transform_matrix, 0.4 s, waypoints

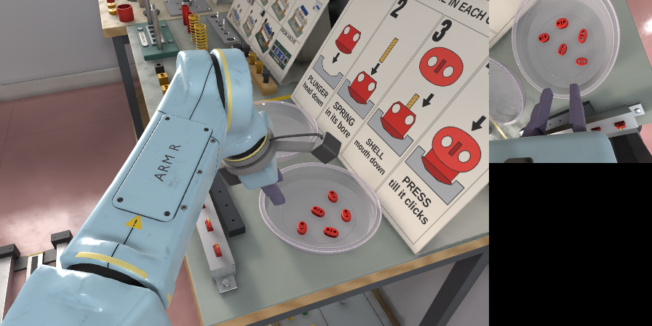R 649 -15 61, 41 1 -91, -29 -95 -14, 28. Base. Camera 499 -358 445, 22 72 -66, 95 -31 -2
matrix: 0.866 -0.293 0.406 0.649 -0.324 -0.946 0.009 -0.015 0.381 -0.139 -0.914 0.061; gripper: 0.028
base: 0.000 0.000 0.000

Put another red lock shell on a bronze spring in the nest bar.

matrix: 0.900 -0.436 0.002 0.675 -0.436 -0.900 0.001 -0.052 0.001 -0.002 -1.000 0.044
